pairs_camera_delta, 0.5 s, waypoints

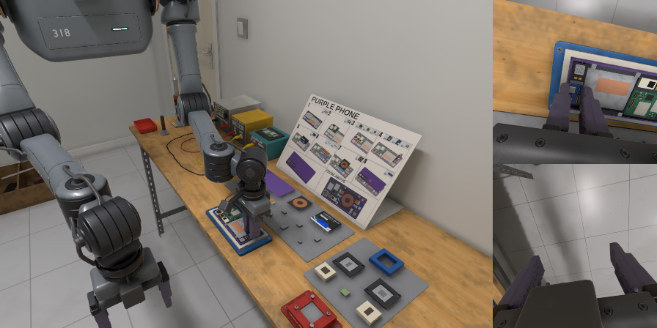R -196 268 533, 0 86 52, -85 28 -45, 94. L 15 180 800, 1 86 52, -55 -43 72, 17. Base. Camera 603, -1 -86 -52

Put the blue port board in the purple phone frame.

R: position x=+0 y=+0 z=+0 | L: position x=+1 y=+3 z=+2 rotation rx=-0.1 ry=+0.0 rz=+0.0 grip=-4 | base forward=+0 left=+0 turn_left=+0.0
